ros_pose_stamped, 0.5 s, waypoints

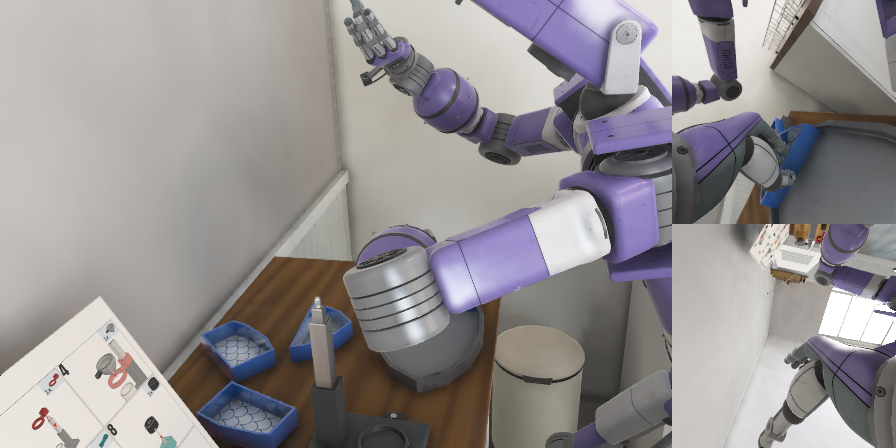R 486 -110 1344, 37 33 87, -22 94 -26, 96, tips 15 -12 123, 21 106 124, 4 106 125, -13 107 122. L 352 -69 843, 25 -37 -90, 46 86 -22, 16, tips 15 -31 125, 21 -63 125, 4 -62 125, -13 -63 121. Base. Camera 206 916 1417, 29 -87 -39, -96 -28 -8
right_pose: {position: {x: 0.4858, y: -0.1095, z: 1.3439}, orientation: {x: -0.152, y: 0.205, z: 0.082, w: 0.963}}
right_gripper: {position: 0.0960}
right_thumb: {thumb_x: 0.0149, thumb_y: -0.0121, thumb_z: 0.1231}
right_index: {index_x: 0.0211, index_y: 0.1057, index_z: 0.1242}
right_middle: {middle_x: 0.0040, middle_y: 0.1064, middle_z: 0.1253}
right_ring: {ring_x: -0.0125, ring_y: 0.1067, ring_z: 0.1216}
left_pose: {position: {x: 0.3522, y: -0.0688, z: 0.8425}, orientation: {x: 0.214, y: 0.950, z: -0.155, w: 0.166}}
left_gripper: {position: 0.0161}
left_thumb: {thumb_x: 0.0150, thumb_y: -0.0314, thumb_z: 0.1247}
left_index: {index_x: 0.0215, index_y: -0.0628, index_z: 0.1254}
left_middle: {middle_x: 0.0044, middle_y: -0.0623, middle_z: 0.1248}
left_ring: {ring_x: -0.0125, ring_y: -0.0628, ring_z: 0.1212}
base: {forward: 0.0000, left: 0.0000, turn_left: 0.000}

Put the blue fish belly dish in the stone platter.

right_pose: {position: {x: 0.5860, y: -0.1204, z: 1.2612}, orientation: {x: 0.057, y: 0.496, z: 0.205, w: 0.842}}
right_thumb: {thumb_x: 0.0149, thumb_y: -0.0120, thumb_z: 0.1231}
right_index: {index_x: 0.0211, index_y: 0.1056, index_z: 0.1243}
right_middle: {middle_x: 0.0039, middle_y: 0.1063, middle_z: 0.1253}
right_ring: {ring_x: -0.0126, ring_y: 0.1067, ring_z: 0.1216}
left_pose: {position: {x: 0.3521, y: -0.0688, z: 0.8422}, orientation: {x: 0.214, y: 0.950, z: -0.155, w: 0.165}}
left_gripper: {position: 0.0166}
left_thumb: {thumb_x: 0.0149, thumb_y: -0.0316, thumb_z: 0.1247}
left_index: {index_x: 0.0215, index_y: -0.0627, index_z: 0.1254}
left_middle: {middle_x: 0.0049, middle_y: -0.0627, middle_z: 0.1247}
left_ring: {ring_x: -0.0125, ring_y: -0.0623, ring_z: 0.1211}
base: {forward: -0.0001, left: 0.0000, turn_left: 0.000}
